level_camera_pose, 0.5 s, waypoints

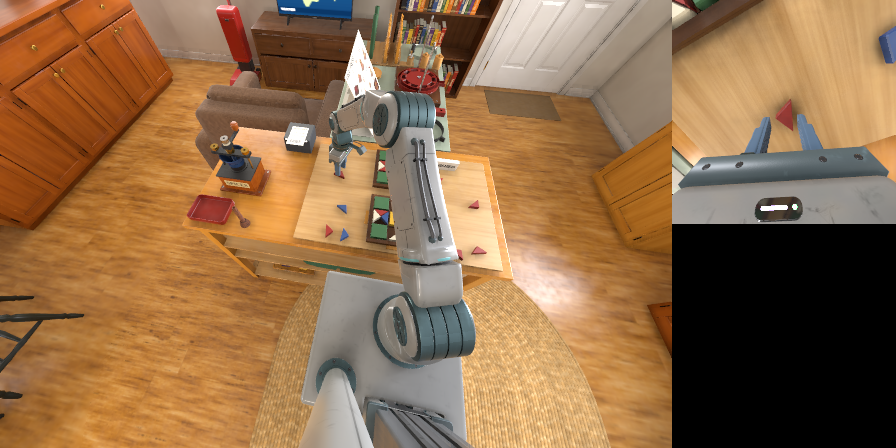R 19 707 652, 0 100 -1, -48 -1 -87, 38. Base. Camera 757, 0 88 48, 100 0 0
R505677413500600499452499413038 B500500500

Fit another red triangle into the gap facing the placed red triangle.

R505680413500600499451499413038
